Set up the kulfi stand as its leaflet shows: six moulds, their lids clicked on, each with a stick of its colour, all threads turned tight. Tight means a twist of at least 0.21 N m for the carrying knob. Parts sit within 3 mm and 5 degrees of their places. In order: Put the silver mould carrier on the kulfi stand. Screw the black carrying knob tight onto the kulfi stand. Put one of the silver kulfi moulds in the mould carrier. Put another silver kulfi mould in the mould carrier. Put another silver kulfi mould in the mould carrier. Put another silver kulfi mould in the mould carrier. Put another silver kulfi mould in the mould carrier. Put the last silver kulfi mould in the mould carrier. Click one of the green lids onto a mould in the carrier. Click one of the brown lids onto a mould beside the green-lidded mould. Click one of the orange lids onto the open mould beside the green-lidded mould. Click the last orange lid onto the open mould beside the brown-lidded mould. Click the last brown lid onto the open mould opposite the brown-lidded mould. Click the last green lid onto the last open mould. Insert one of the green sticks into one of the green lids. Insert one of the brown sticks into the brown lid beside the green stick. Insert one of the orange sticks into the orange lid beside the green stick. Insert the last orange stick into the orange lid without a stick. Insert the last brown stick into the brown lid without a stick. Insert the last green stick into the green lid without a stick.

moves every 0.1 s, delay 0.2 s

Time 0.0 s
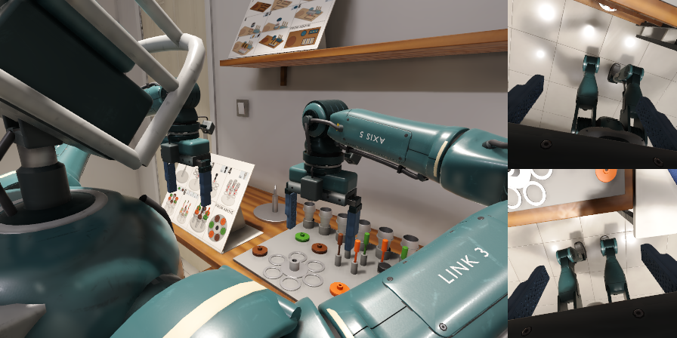C516 R531570369500600501576501435110e567527303 L465561394499600500576501434110e399524424

hold
R500498500 L500498500
R500492500e500492500 L500492500e500492500
R500484500e500483500 L500484500e500483500
R500477500e500477500 L500477500e500477500
R500473500e499476500 L500473500e501476500
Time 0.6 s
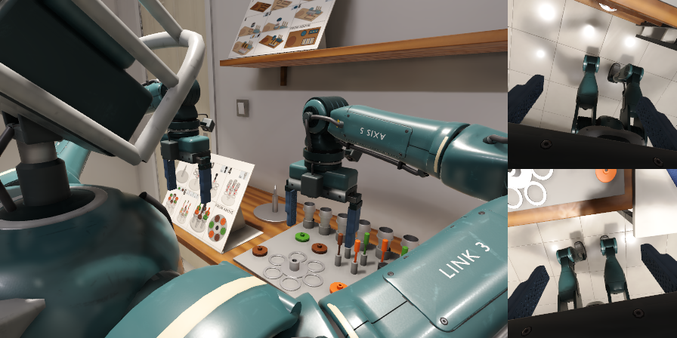C516 R531567369500600501576501435110e567525303 L465559394499600500576501434110e399523424

R500473500e499477500 L500473500e501477500
R500478500e500479500 L500478500e500479500
R500480500e500479500 L500480500e500479500
R500479500e500478500 L500479500e500479500
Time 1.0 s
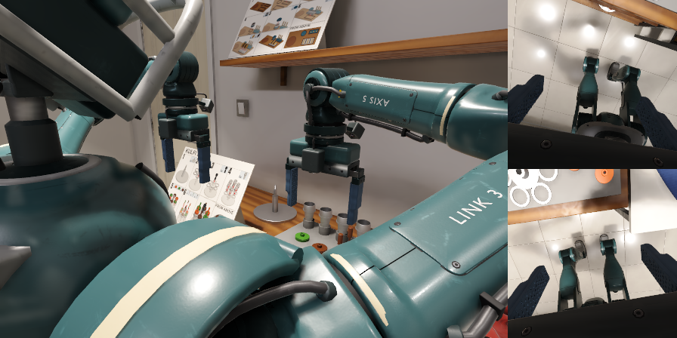C516 R531557369500600501576500435110e566516303 L465548394499600500576501435110e399513424

R500479500e500479500 L500479500e500479500
R500480500e500480500 L500481500e500480500
R500485500e501482500 L500485500e499482500
R500492500e501488501 L500492500e499488500
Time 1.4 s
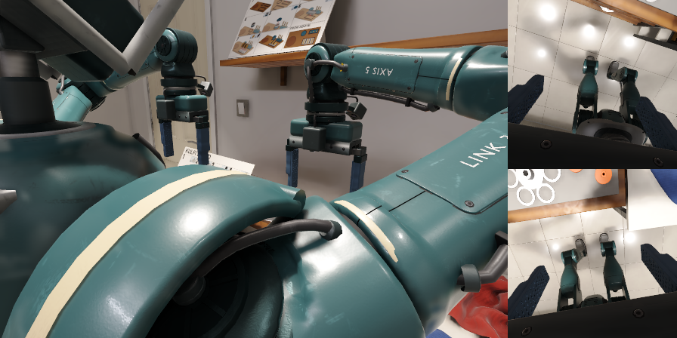C516 R531548369500600501576500435110e566506303 L465539394499600500576501434110e399504424

hold
hold
hold
hold
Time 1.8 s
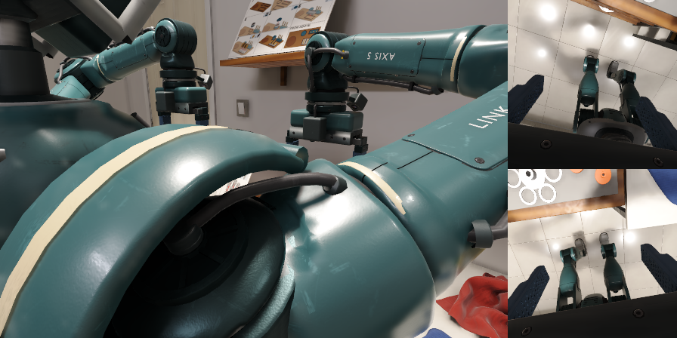C516 R531545369500600501576501435110e567501303 L465537394499600500575501434110e399499424

hold
R500500500 B501502502
B504505506
B509509512
B513514518
